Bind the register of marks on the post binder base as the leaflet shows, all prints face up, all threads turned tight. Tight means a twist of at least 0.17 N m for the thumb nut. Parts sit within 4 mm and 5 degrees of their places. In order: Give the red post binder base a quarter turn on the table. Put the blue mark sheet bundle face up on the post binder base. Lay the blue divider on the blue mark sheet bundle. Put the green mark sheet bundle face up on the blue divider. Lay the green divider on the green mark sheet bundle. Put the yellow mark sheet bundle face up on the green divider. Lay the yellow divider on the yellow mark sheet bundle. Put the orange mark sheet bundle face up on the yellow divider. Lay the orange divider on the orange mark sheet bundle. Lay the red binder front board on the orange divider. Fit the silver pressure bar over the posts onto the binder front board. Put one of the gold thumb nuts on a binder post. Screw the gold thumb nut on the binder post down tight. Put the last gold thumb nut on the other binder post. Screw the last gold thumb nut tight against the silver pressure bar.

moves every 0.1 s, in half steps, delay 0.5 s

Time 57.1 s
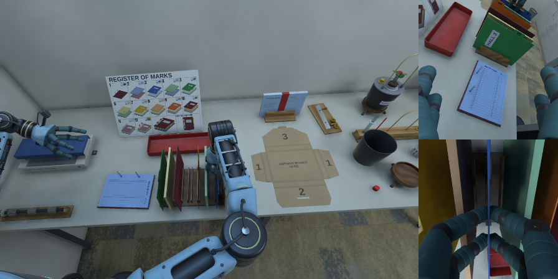C554 R502681351495600500400495498000t519495630i519506631m481506630r481495630e514621274 L372663368587549494519457412112t519566631i519434631m481434631r481566631e315660298

R495384581548502496500
R495384581550502496500
R487392575549504500500
R469408563548508506500
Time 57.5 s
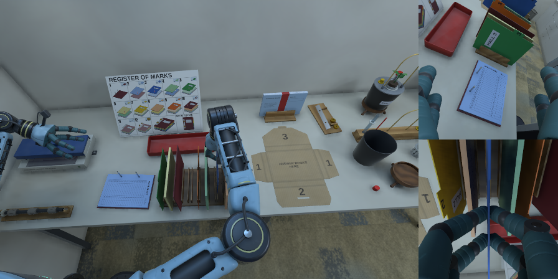C554 R502663360496598518400496498000t519495630i519506631m481506630r481495630e514617274 L372663368587549494519457412112t519566631i519434631m481434631r481566631e315660298

R442436541542512515500e504496493
R413472515536516526500
R393500492530520535500
R381516481524522540500
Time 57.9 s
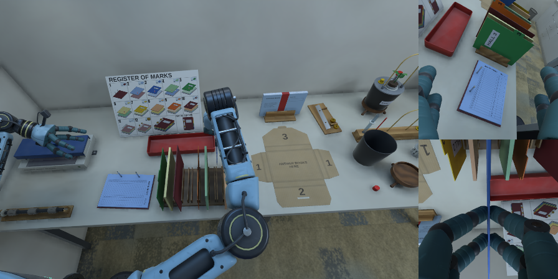C554 R502644374498590543400499498000t519495630i519506631m481506630r481495630e512614277 L372663368587549494519457412112t519566631i519434631m481434631r481566631e315660298

R376522476522522541500
R374524476522520541500t500528480r500539465
R374524476522520541500
R374524476522520543500
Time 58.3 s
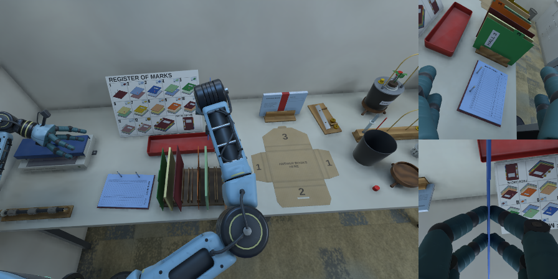C554 R492634382495578563401490504000t519495630i519506631m481506630r481495630e513614275 L372663368587549494519457412112t519566631i519434631m481434631r481566631e315660298

R375524474522520543500e494522511
R374524476522520543500
R374524476522520541500
R374524476522520541500
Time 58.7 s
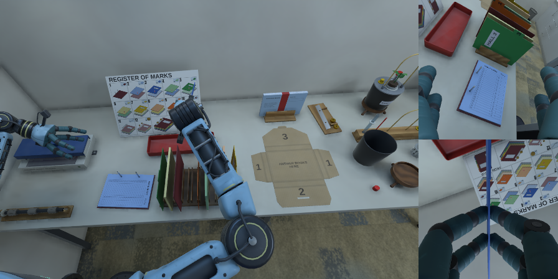C554 R473637379487567573407467514000t519495630i519506631m481506630r481495630e515618272 L372663368587549494519457412112t519566631i519434631m481434631r481566631e315659298

R376524476522520541500
R377524474524520542500
R382532467524522542500
R390542459522522543500e436584544
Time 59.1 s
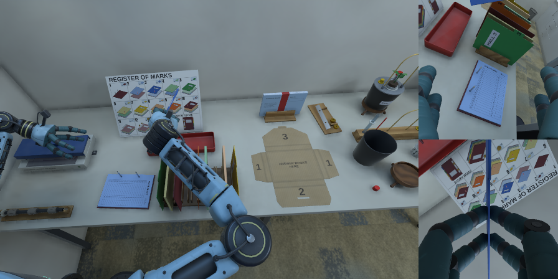C554 R453641375483554583419444519000t519495630i519506631m481506630r481495630e513622275 L372663368587549494519457412112t519566631i519434631m481434631r481566631e315660298

R401558445522522543500e435590529
R416574432520522541500
R431588418519522539500
R449596412517522536500
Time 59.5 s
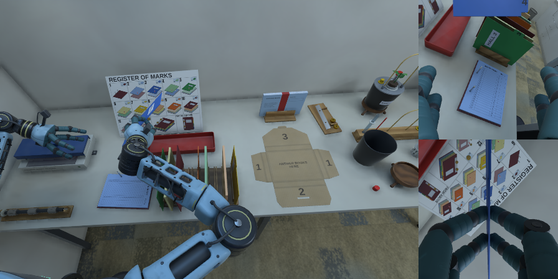C554 R433645372482539590436425520000t519495630i519506631m481506630r481495630e506633283 L372663368587549494519457412112t519566631i519434631m481434631r481566631e315660298

R460602408515520534500i500457459e452590464
R467604405514518531500e456582458
R469606404512518529500e454576456
R471606404512518529500e449572451
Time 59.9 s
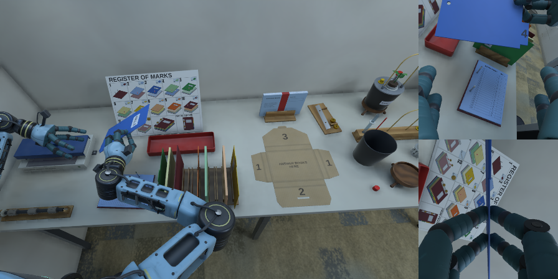C554 R417655363487526596458411518000t519495630i519506631m481506630r481495630e496648286 L372663368587549494519457412112t519566631i519434631m481434631r481566631e315660298

R472606408512518529500e447566450
R473604413511516527500e445560452
R478602428510512522500e450550457
R484598450507508514500e458536467
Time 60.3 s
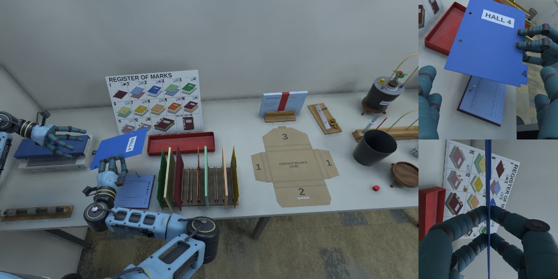C554 R411672348494516599478404515000t519495630i519506631m481506630r481495630e488662279 L372663368587549494519457412112t519566631i519434631m481434631r481566631e315660298

R492578470
R497548485501502504500
hold
hold
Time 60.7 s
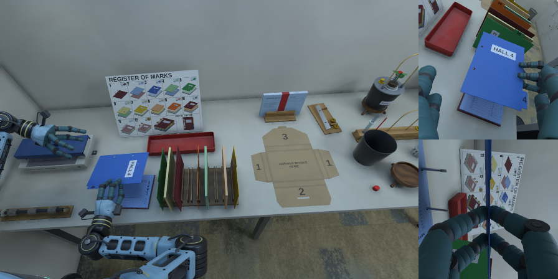C554 R406689334502510599495401510000t519495630i519506631m481506630r481495630e479673271 L372663368587549494519457412112t519566631i519434631m481434631r481566631e315660298

hold
hold
hold
hold
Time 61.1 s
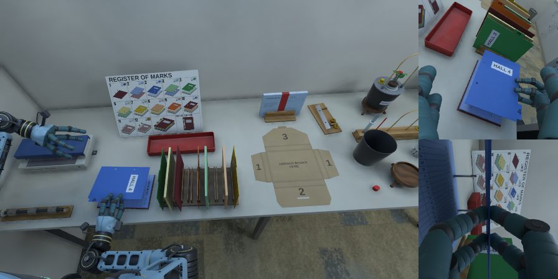C554 R405701329504507600500400507000t519495630i519506631m481506630r481495630e475676268 L371663368587549494519457412112t519566631i519434631m481434631r481566631e315659298

R504498499
hold
R504500499
hold
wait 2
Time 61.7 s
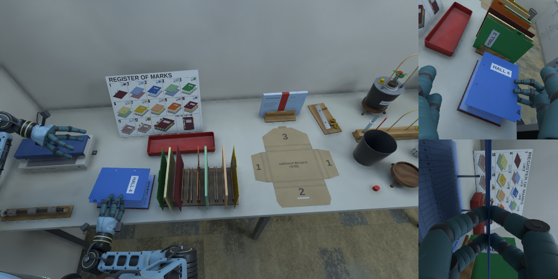C554 R405702329504508600501400508000t519495630i519506631m481506630r481495630e476676268 L372663368587549494519457412112t519566631i519434631m481434631r481566631e315660298

R498500498500500498500
R498504498
R498508498
R498512498
R500514498
R500514498
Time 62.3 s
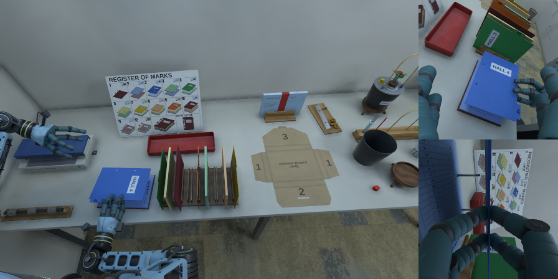C554 R405702329504508600500400508000t519495630i519506631m481506630r481495630e476675268 L372663368587549494519457412112t519566631i519434631m481434631r481566631e315660298

R500514498
R500514498498500500500
R500518498485500501500
R500524500473500501500
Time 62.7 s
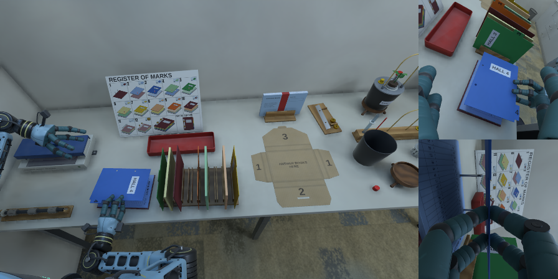C554 R405704329504508600500400508000t519495630i519506631m481506630r481495630e475676268 L372663368587549494519457412112t519566631i519434631m481434631r481566631e315660298

R500528500465500501500t500527481i500457458
R500528498461500502500e509496504
R500530498459500502500
R500526498461500502500
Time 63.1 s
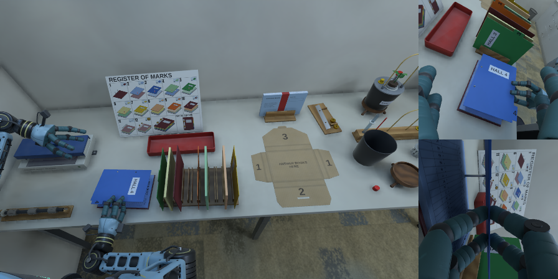C554 R405706329504510599500400510000t519495630i519506631m481506630r481495630e474676267 L372663368587549494519457412112t519566631i519434631m481434631r481566631e315660298

R500518498471500502500
R502510498482500500500
Rt500529480i500458459m500462466r500540464
hold
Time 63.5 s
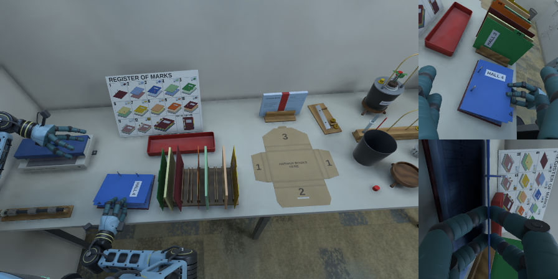C554 R405711329504530595500405530000t519495630i519506631m481506630r481495630e476676267 L372663368587549494519457412112t519566631i519434631m481434631r481566631e315660298

hold
hold
R500498500500500500500t500516492i500475484m500478487r500524485
R500496500t500500499i500501500m500499500r500501500
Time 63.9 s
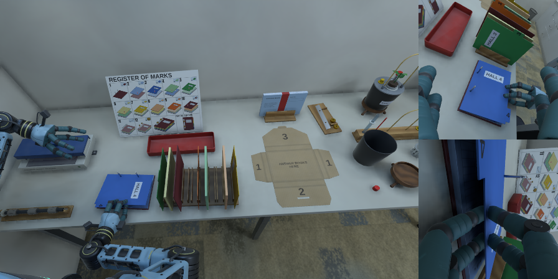C554 R405714329504542591501409542000t519494630i519505630m481505629r481494631e477676267 L372663368587549494519457412112t519566631i519434631m481434631r481566631e315660298

R500494500t500498500i500502500m500502500r500498500
R500492498t500496500i500504500m500504500r500496500
R500492498t500492500i500509500m500510500r500492499
R501492496t500491499i500511500m500512500r500491499
R500494480t500494500i500508501m500508501r500494500
R500492461
R498474449508500500500i500501500
